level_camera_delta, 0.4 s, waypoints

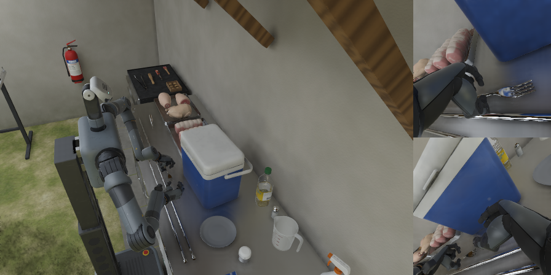R -173 1221 1167, -14 22 96, 96 27 8, 35, tips 17 21 123, 26 73 124, 6 73 125, -15 73 121. L -249 1333 1410, 0 100 -1, -70 -1 -72, 11, tips 18 -27 108, 26 -65 109, 6 -44 75, -13 -40 67. Camera 1363, 1 60 80, 100 -1 0

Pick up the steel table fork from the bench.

R499500500500500500501t500500500i500500500r499501500 L501532498500498500501t500500500i500499500m500500500r500500500
